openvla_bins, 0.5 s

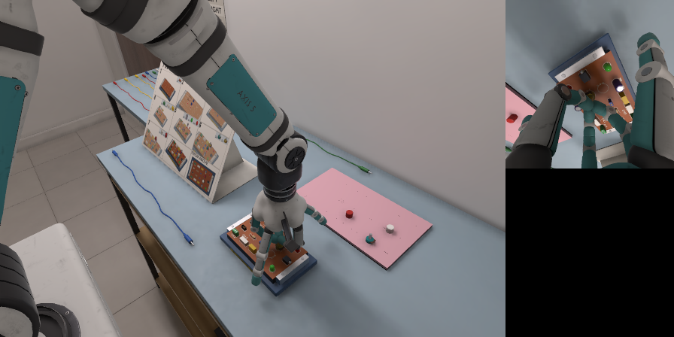R 58 155 693, 5 76 65, -68 -45 58, 0, tips 0 -5 131, 100 -33 139, 6 6 135, -5 6 134, -103 -33 138. Base. Camera 1403, -7 -79 -61

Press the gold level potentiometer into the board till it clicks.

127 112 116 128 128 128 3 128 122 129 134 125 123 132 133 128 123 134 129 122 126 124 128 128 128
